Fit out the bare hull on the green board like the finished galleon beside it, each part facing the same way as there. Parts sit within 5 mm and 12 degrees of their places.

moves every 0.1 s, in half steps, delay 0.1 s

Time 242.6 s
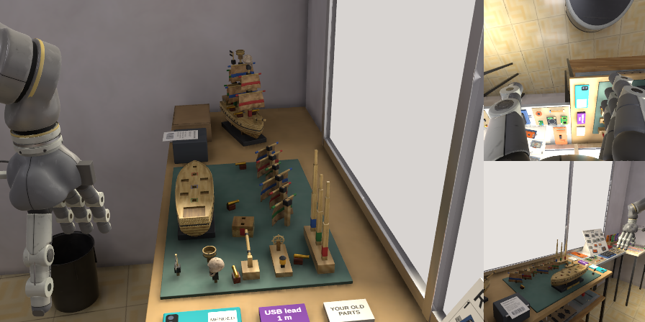C525 R430603393500600500502500600152t500408676i530590678m500590678r470590678e346508440

hold
B504500500
B514500500
B528500500
B541500500
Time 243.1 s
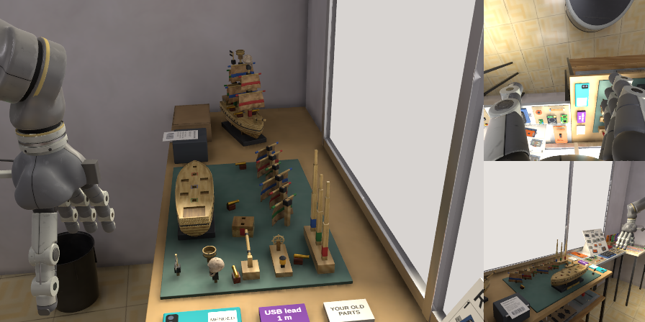C525 R433603393501600500502500600152t500408676i530590678m500590678r470590678e349508440

B550500500
B557500500
B560500500
B560500500
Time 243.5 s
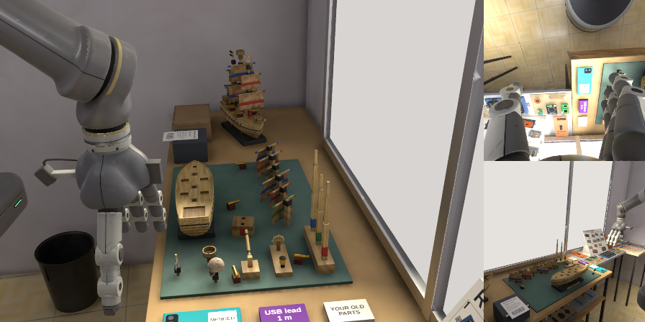C525 R456603393500600500502500600152t500408676i530590678m500590678r470590678e370508439

B556500500
B548500500
B538500500
B525500500
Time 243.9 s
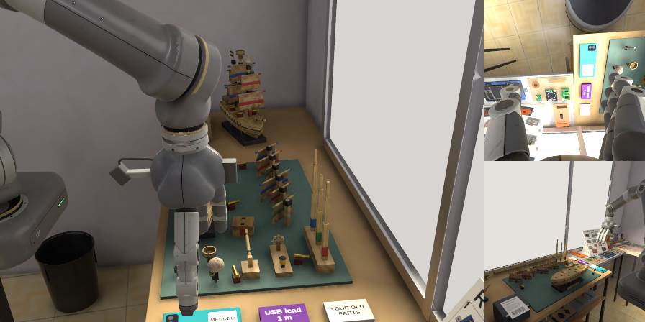C525 R480604392500600500502500600152t500408676i530590678m500590678r470590678e394508439

B512500500
hold
hold
hold
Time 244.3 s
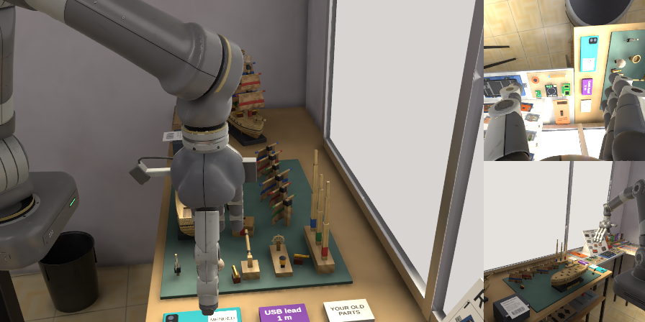C525 R484603392500600500502500600152t500408676i530590678m500590678r470590678e401508439

hold
R500498500
R500492500e500492500
R500480500e500480500
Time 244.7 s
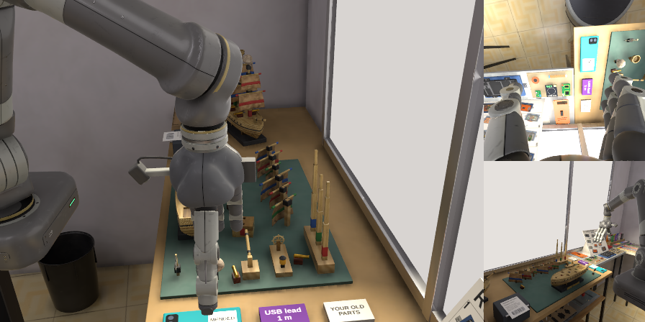C525 R484603392500600500502500600152t500408676i530590678m500590678r470590678e401508439

R500470500e500468500
R500460500e500462500
R500452500e498458501
R500448500e498458501
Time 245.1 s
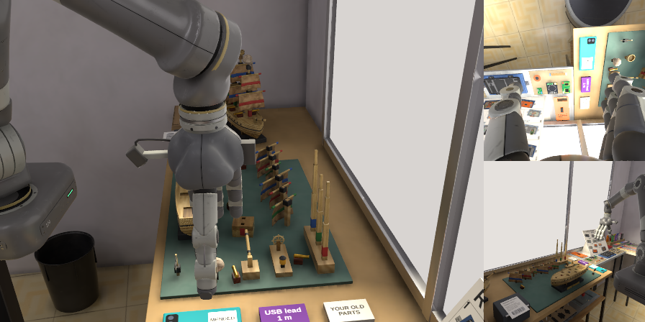C525 R484594392500600500502500600152t500408676i530590678m500590678r470590678e401500439

R498454501e500458500
R500460500e500458500
R500460500e502458499
R500458500e500458500
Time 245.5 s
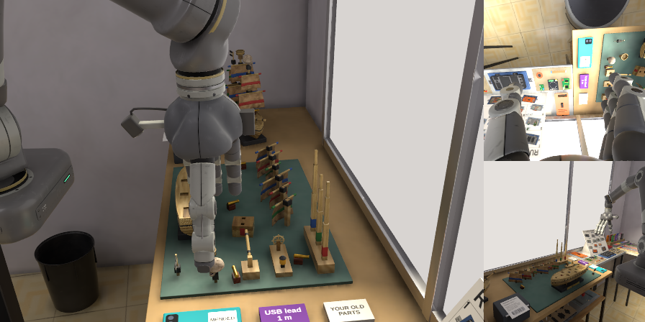C525 R484585392500600500502500600152t500408676i530590678m500590678r470590678e401493439

R500458500e500458500
R500458500e500458500
R500458500e500458500
R500458500e500458500
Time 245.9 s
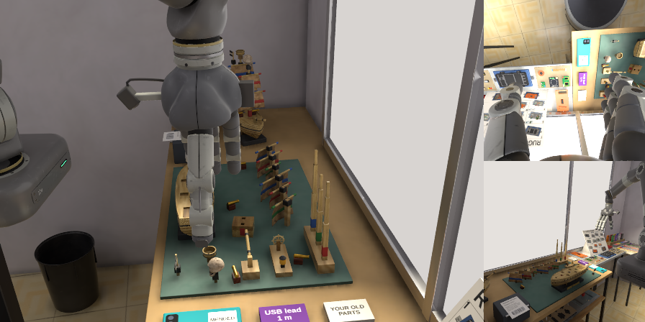C525 R484575392500600500502500600152t500408676i530590678m500590678r470590678e401481439

R500458500e500458500
R500460500e500458500
R500460500e500458500
R500460500e500458500
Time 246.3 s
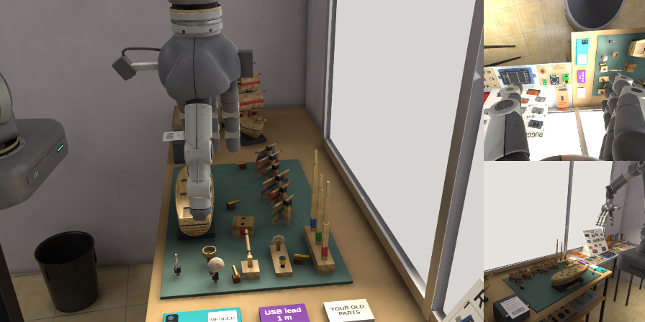C525 R484567392500600500502500600152t500408676i530590678m500590678r470590678e401474439

R500460500e500458500
R498458501e500458500
R498460501e500460500
R500468500e502462499
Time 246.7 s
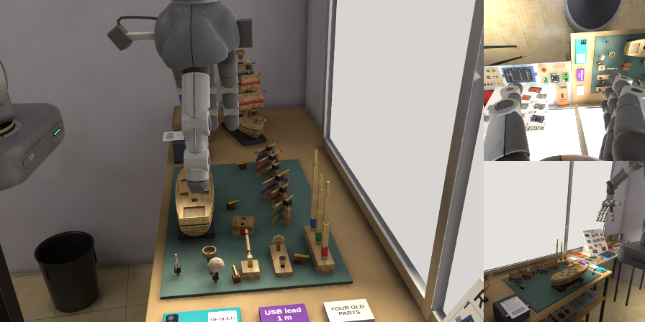C525 R484556392500600500502500600152t500408676i530590678m500590678r470590678e401463439

R500480500e504470499
hold
hold
hold
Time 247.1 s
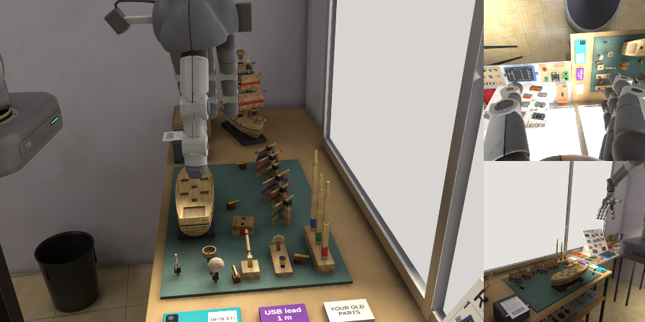C525 R484554392500600500502500600152t500408676i530590678m500590678r470590678e401459439

hold
hold
R500500517499496498500
R496502537499490496500
R492506567501484496500
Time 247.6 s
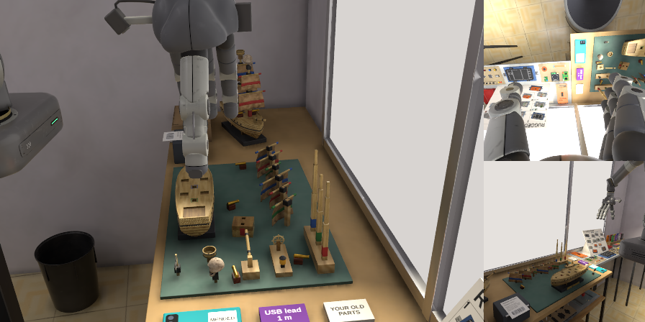C525 R484554393501600500501500600152t500408676i530590678m500590678r470590678e401458440

R490508586502480493500
R490510599502478493500
R488510604502478493500
R488510606502478493500
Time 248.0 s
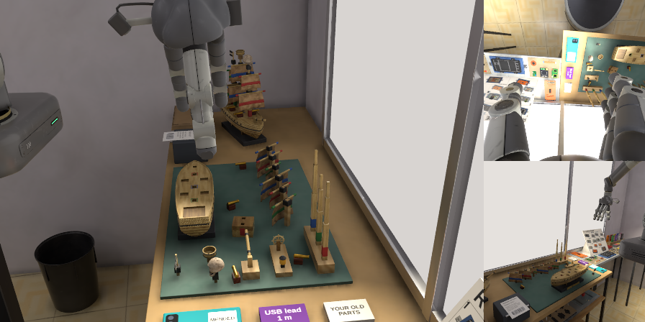C525 R482556411505600501487500599152t500408676i530590678m500590678r470590678e393455447

R488510604502478493500
R487510602504478492500
R490510603504478492500
R490510603504478492500
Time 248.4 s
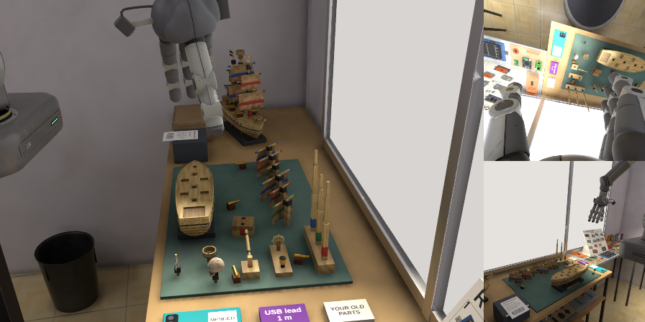C525 R480558434511599503470500595152t500408676i530590678m500590678r470590678e384452455

R490512603504478494500
R488512604504478494500
R490510603504478494500
R490510603504478494500
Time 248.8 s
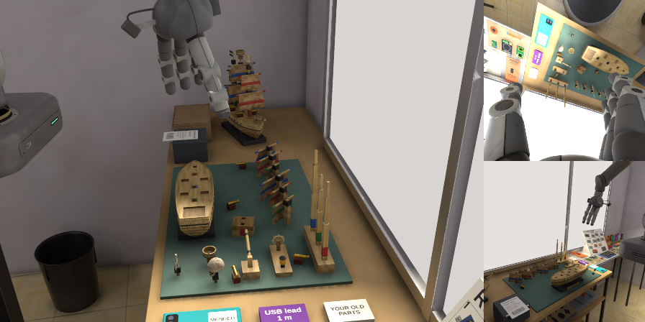C525 R477561457515599507455500589152t500408676i530590678m500590678r470590678e378451461

R489512601506478494500
R489510601506478494500
R488510604506478494500
R490510603506480494500
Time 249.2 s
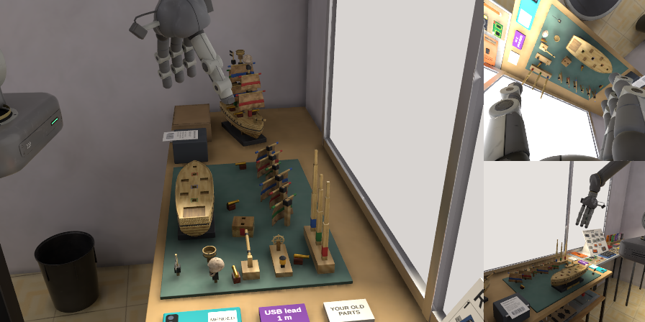C525 R474564480518598513440500580152t500408676i530590678m500590678r470590678e375451464

R490512603506480494500
R490512603506478494500
R489512601507478495500
R491510601507478495500
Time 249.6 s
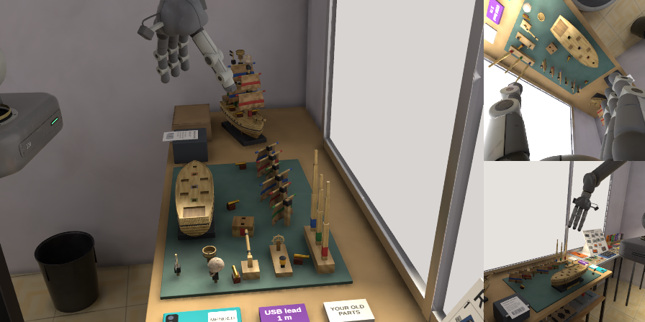C525 R472566503520596519428501570152t500408676i530590678m500590678r470590678e376451465

R492512603509478495500
R490512603509478495500
R490510603509478495500
R492510603507476495500
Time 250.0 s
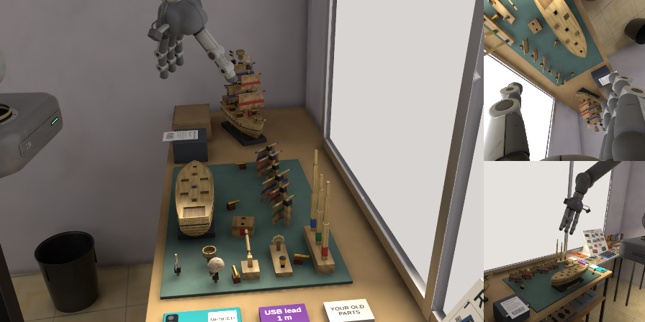C525 R469569529519594528417500555152t500408676i530590678m500590678r470590678e385452466

R491512601507476495500
R492512598509478497500
R493508589509480497500e557516505
R494506568508484497500e546514505
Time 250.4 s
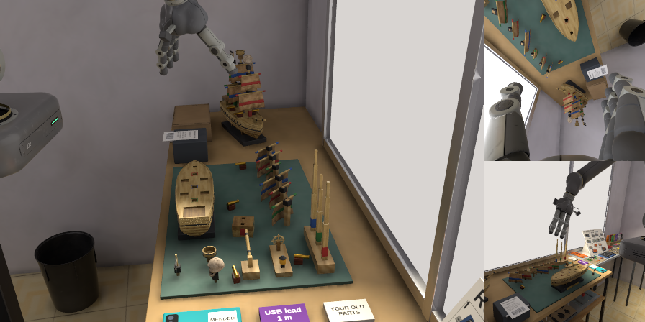C525 R467571548516592535409500542152t500408676i530590678m500590678r470590678e394454468

R498504543506488498500
R499502522
R499500504502498499500
hold
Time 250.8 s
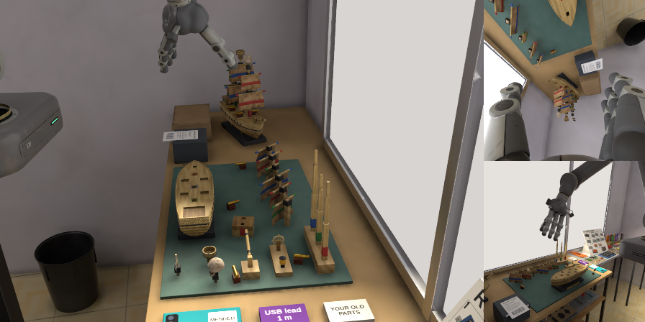C525 R466572559514591539406500533152t500408676i530590678m500590678r470590678e402456469

hold
R500500500
hold
hold
hold
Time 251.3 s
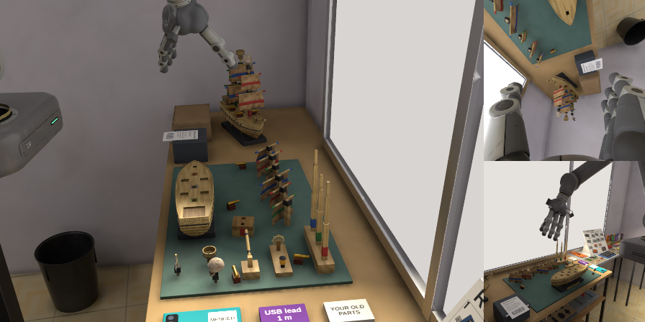C525 R466572559514591540406500533152t500408676i530590678m500590678r470590678e402456469

Ri500502499r500502499
Ri500511495r500511495
Ri500517491r500517491
Ri500523487r500523487
Ri500521487r500521487
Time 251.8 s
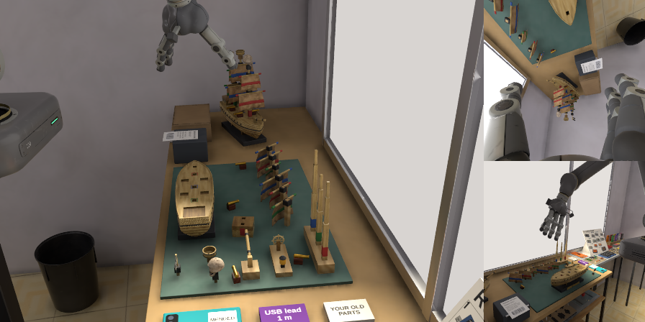C525 R466572559514591540406500533152t500407676i530606670m500590678r470606670e402456469

Ri500518487r500518487
Ri500511491r500511491
hold
hold
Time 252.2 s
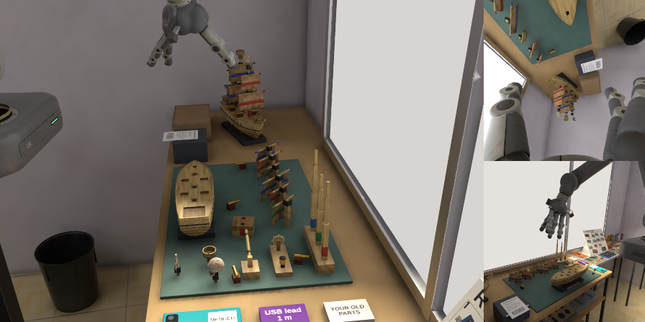C525 R466572559514591540406500533152t500407676i530623658m500590678r470623658e402456469

R506512492498506501500t500509500m500492500
R510526481495512504500t500512500m500488500
R517542469492520507500t500511500m500489500
R525556455490526508500t500509499m500490499
